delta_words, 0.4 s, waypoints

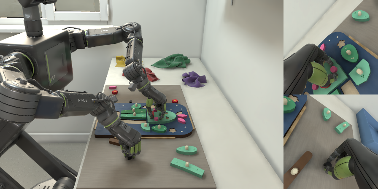R -37 603 778, 0 100 0, 97 0 -24, 2, tips 15 33 125, 16 58 127, 6 43 74, -10 41 66, -22 39 60. L 67 579 1007, 0 100 0, -98 0 18, 12, tips 15 -28 125, 16 -65 125, 7 -45 64, -10 -42 57, -22 -42 51. Base. Camera 1433, 0 43 90, 100 -1 0

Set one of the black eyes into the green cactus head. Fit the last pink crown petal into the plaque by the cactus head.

R left 1 up 4 ccw 1 close 2t501509497i501490496m500500497r500500497l501500497 L left 12 up 20 away 47 cw 6 open 5t500503500i500496500m500501509r501502506l500502504 B500500500
